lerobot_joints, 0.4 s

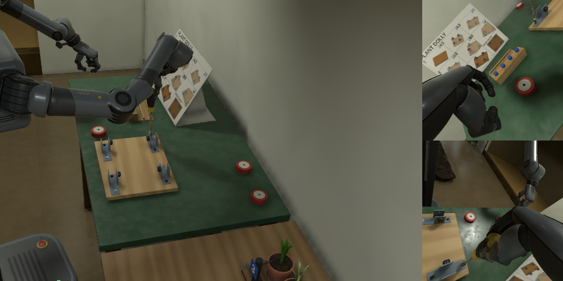R joints 69 31 -42 68 103 -99 -69, 597 -44 1037, -5 -1 -100, -49 87 1, 23, tips 22 27 126, 25 67 126, 6 67 121, -14 43 56. L joints 30 107 -54 123 93 -24 -2, 496 374 945, 1 1 -100, -86 50 0, 8, tips 17 -29 107, 25 -64 109, 6 -44 75, -13 -40 67. Torso joints 686. Base. Camera -149 -1535 2022, 47 67 -58, 85 -52 9
{"right_j1.pos": 68.9, "right_j2.pos": 30.9, "right_j3.pos": -41.6, "right_j4.pos": 68.0, "right_j5.pos": 103.1, "right_j6.pos": -98.8, "right_j7.pos": -69.3, "right_grip.pos": 24, "right_thumb_x.pos": 22.4, "right_thumb_y.pos": 26.8, "right_thumb_z.pos": 125.7, "right_index_x.pos": 25.3, "right_index_y.pos": 66.6, "right_index_z.pos": 125.9, "right_middle_x.pos": 5.6, "right_middle_y.pos": 66.8, "right_middle_z.pos": 121.3, "right_ring_x.pos": -13.6, "right_ring_y.pos": 43.3, "right_ring_z.pos": 56.1, "left_j1.pos": 29.5, "left_j2.pos": 107.3, "left_j3.pos": -53.6, "left_j4.pos": 123.2, "left_j5.pos": 93.2, "left_j6.pos": -23.6, "left_j7.pos": -2.3, "left_grip.pos": 8, "left_thumb_x.pos": 16.8, "left_thumb_y.pos": -29.0, "left_thumb_z.pos": 107.4, "left_index_x.pos": 25.5, "left_index_y.pos": -63.5, "left_index_z.pos": 109.3, "left_middle_x.pos": 5.6, "left_middle_y.pos": -43.7, "left_middle_z.pos": 74.9, "left_ring_x.pos": -13.1, "left_ring_y.pos": -40.2, "left_ring_z.pos": 66.8, "t1.pos": 686.1, "forward.pos": 0.0, "left.pos": 0.0, "turn_left.pos": 0.0}

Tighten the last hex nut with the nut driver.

{"right_j1.pos": 56.7, "right_j2.pos": 41.0, "right_j3.pos": -39.7, "right_j4.pos": 93.2, "right_j5.pos": 88.5, "right_j6.pos": -77.3, "right_j7.pos": -27.1, "right_grip.pos": 9, "right_thumb_x.pos": 25.2, "right_thumb_y.pos": 69.0, "right_thumb_z.pos": 107.6, "right_index_x.pos": 23.4, "right_index_y.pos": 43.1, "right_index_z.pos": 117.5, "right_middle_x.pos": 5.6, "right_middle_y.pos": 48.9, "right_middle_z.pos": 112.5, "right_ring_x.pos": -13.5, "right_ring_y.pos": 43.3, "right_ring_z.pos": 56.0, "left_j1.pos": 29.6, "left_j2.pos": 107.3, "left_j3.pos": -53.5, "left_j4.pos": 123.0, "left_j5.pos": 94.2, "left_j6.pos": -23.7, "left_j7.pos": -3.1, "left_grip.pos": 9, "left_thumb_x.pos": 16.8, "left_thumb_y.pos": -29.1, "left_thumb_z.pos": 107.4, "left_index_x.pos": 25.7, "left_index_y.pos": -63.5, "left_index_z.pos": 109.3, "left_middle_x.pos": 5.6, "left_middle_y.pos": -44.0, "left_middle_z.pos": 74.8, "left_ring_x.pos": -13.1, "left_ring_y.pos": -40.2, "left_ring_z.pos": 66.9, "t1.pos": 684.6, "forward.pos": 0.0, "left.pos": 0.0, "turn_left.pos": 0.0}
